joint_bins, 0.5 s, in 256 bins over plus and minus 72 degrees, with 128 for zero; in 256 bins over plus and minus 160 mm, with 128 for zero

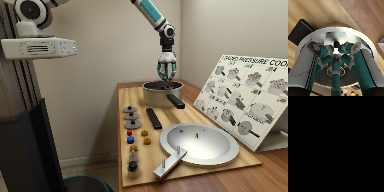R joints -8 54 82 0 43 107, 673 92 138, 0 0 -100, -15 -99 0, 23, tips 0 -19 147, 19 -6 147, 12 16 146, -12 16 147, -19 -6 147. Torso joints 862. Base. Camera 375 -828 328, 16 94 -30, 98 -18 -4

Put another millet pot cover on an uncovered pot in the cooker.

136 105 172 128 107 134 54 128 125 128 131 126 128 130 131 128 125 131 128 124 126 128 128 128 128 128
